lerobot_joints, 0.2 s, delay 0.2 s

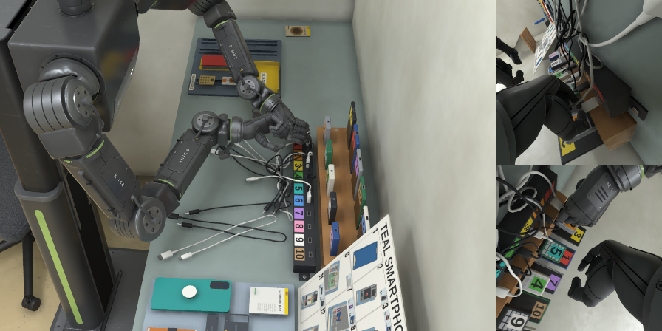R joints 18 6 -69 98 -66 -66 3, 482 55 140, 85 -51 -14, 52 83 17, 5, tips 15 27 91, 15 52 92, 5 36 62, -9 34 55, -18 33 50. L joints 50 55 -96 101 -69 -26 56, 538 172 64, 94 5 -34, -6 100 0, 0, tips 14 -29 91, 15 -45 93, 5 -37 57, -8 -34 51, -17 -34 46. Torso joints 792. Base. Camera 492 -991 1109, -7 70 -71, 99 11 0
{"right_j1.pos": 18.2, "right_j2.pos": 5.6, "right_j3.pos": -68.9, "right_j4.pos": 97.8, "right_j5.pos": -66.5, "right_j6.pos": -65.6, "right_j7.pos": 2.8, "right_grip.pos": 6, "right_thumb_x.pos": 14.6, "right_thumb_y.pos": 26.7, "right_thumb_z.pos": 90.5, "right_index_x.pos": 15.2, "right_index_y.pos": 52.1, "right_index_z.pos": 91.8, "right_middle_x.pos": 5.4, "right_middle_y.pos": 36.3, "right_middle_z.pos": 62.4, "right_ring_x.pos": -8.7, "right_ring_y.pos": 33.6, "right_ring_z.pos": 55.3, "right_little_x.pos": -18.2, "right_little_y.pos": 33.0, "right_little_z.pos": 50.5, "left_j1.pos": 50.4, "left_j2.pos": 55.4, "left_j3.pos": -96.5, "left_j4.pos": 101.2, "left_j5.pos": -68.5, "left_j6.pos": -25.6, "left_j7.pos": 55.6, "left_grip.pos": 0, "left_thumb_x.pos": 14.3, "left_thumb_y.pos": -29.0, "left_thumb_z.pos": 91.2, "left_index_x.pos": 15.5, "left_index_y.pos": -45.1, "left_index_z.pos": 92.9, "left_middle_x.pos": 5.4, "left_middle_y.pos": -36.9, "left_middle_z.pos": 57.0, "left_ring_x.pos": -8.1, "left_ring_y.pos": -33.8, "left_ring_z.pos": 51.0, "left_little_x.pos": -17.5, "left_little_y.pos": -33.7, "left_little_z.pos": 46.3, "t1.pos": 792.3, "forward.pos": 0.0, "left.pos": 0.0, "turn_left.pos": 0.0}

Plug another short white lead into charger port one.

{"right_j1.pos": 18.5, "right_j2.pos": 5.3, "right_j3.pos": -68.7, "right_j4.pos": 97.6, "right_j5.pos": -66.1, "right_j6.pos": -65.5, "right_j7.pos": 2.5, "right_grip.pos": 6, "right_thumb_x.pos": 14.7, "right_thumb_y.pos": 26.8, "right_thumb_z.pos": 90.3, "right_index_x.pos": 15.3, "right_index_y.pos": 51.5, "right_index_z.pos": 91.5, "right_middle_x.pos": 4.6, "right_middle_y.pos": 36.4, "right_middle_z.pos": 62.0, "right_ring_x.pos": -8.8, "right_ring_y.pos": 33.7, "right_ring_z.pos": 55.3, "right_little_x.pos": -18.0, "right_little_y.pos": 33.0, "right_little_z.pos": 50.5, "left_j1.pos": 50.2, "left_j2.pos": 54.8, "left_j3.pos": -97.7, "left_j4.pos": 99.1, "left_j5.pos": -72.1, "left_j6.pos": -26.1, "left_j7.pos": 59.8, "left_grip.pos": 0, "left_thumb_x.pos": 19.3, "left_thumb_y.pos": -58.0, "left_thumb_z.pos": 67.1, "left_index_x.pos": 22.5, "left_index_y.pos": -19.1, "left_index_z.pos": 65.9, "left_middle_x.pos": 5.4, "left_middle_y.pos": -36.9, "left_middle_z.pos": 54.0, "left_ring_x.pos": -8.0, "left_ring_y.pos": -34.8, "left_ring_z.pos": 47.8, "left_little_x.pos": -17.7, "left_little_y.pos": -33.7, "left_little_z.pos": 43.6, "t1.pos": 790.4, "forward.pos": -0.1, "left.pos": -0.2, "turn_left.pos": 0.0}
